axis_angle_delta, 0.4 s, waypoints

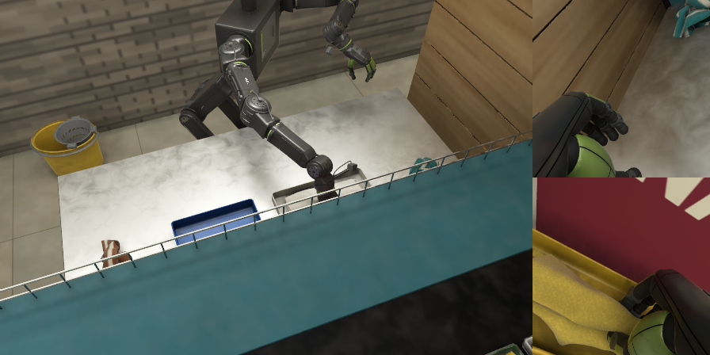R 593 -644 895, 9 11 -99, 60 -80 -4, 6, tips 15 37 123, 21 58 124, 4 59 124, -13 55 122, -27 57 109. L 498 0 1001, 17 0 -98, -98 5 -17, 41, tips 15 -19 124, 21 -75 125, 4 -75 125, -12 -75 121, -27 -77 110. Base. Camera 706 -1508 2164, -25 59 -77, 93 36 -2

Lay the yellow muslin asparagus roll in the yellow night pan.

right position: 0.2 -0.1 -0.4; rotation: -0.65 0.56 0.51 1.3; gripper: 1.3; thumb: 0.0 -0.6 0.1; index: 0.0 0.6 0.1; middle: 0.0 0.5 0.1; ring: 0.0 0.9 0.0; little: -0.1 0.8 0.0
left position: 0.0 0.0 0.0; gripper: 4.1; thumb: 0.0 0.0 0.0; index: 0.0 0.1 0.0; middle: 0.0 0.1 0.0; ring: 0.0 0.0 0.0; little: 0.0 0.0 0.0
base: 0.0 0.0 0.0
